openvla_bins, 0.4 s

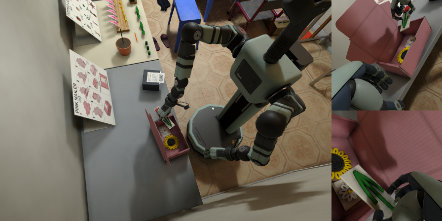R -10 41 1136, -4 41 91, -74 60 -30, 22, tips 14 15 90, 14 63 92, 5 37 54, -8 35 48. L 238 222 1028, -12 30 95, 99 10 10, 32, tips 13 -17 105, 17 -62 105, 3 -61 106, -10 -62 102. Base. Camera 1161, 4 -41 -91

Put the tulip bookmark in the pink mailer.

147 184 104 126 143 161 23 128 128 128 128 128 128 128 128 128 128 128 128 128 128 128 128 128 128 101 128 128 128 128 128 128 128 128 128 128 128 128 128 128 128
